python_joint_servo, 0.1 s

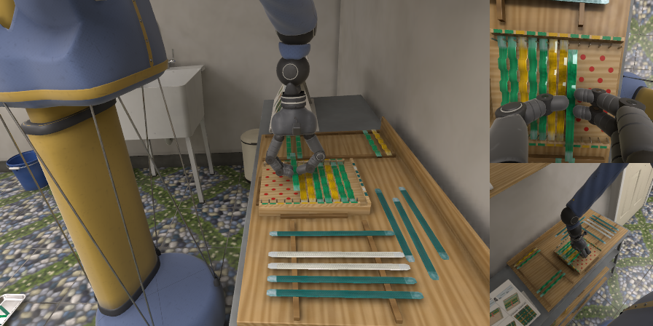R joints 98 16 -126 112 -62 -6 -11, 625 -49 65, 2 -11 -99, -97 -25 0, 7, tips 0 -16 159, 15 13 160, -15 14 160. Torso joints 824. Base. Camera 797 -789 499, -34 82 -46, 94 34 -9
arm.servo_j([1.719, 0.275, -2.208, 1.957, -1.074, -0.101, -0.198])
arm.gripper.move(0.007)
arm.move_thumb(0.000, -0.016, 0.159)
arm.move_index(0.015, 0.013, 0.160)
arm.move_middle(-0.015, 0.014, 0.160)
torso.move(0.824)
base.move(0.000, 0.000, 0.000)

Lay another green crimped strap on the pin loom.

arm.servo_j([1.690, 0.319, -2.185, 1.963, -1.092, -0.140, -0.219])
arm.gripper.move(0.000)
arm.move_thumb(0.000, -0.010, 0.155)
arm.move_index(0.015, 0.010, 0.158)
arm.move_middle(-0.015, 0.009, 0.158)
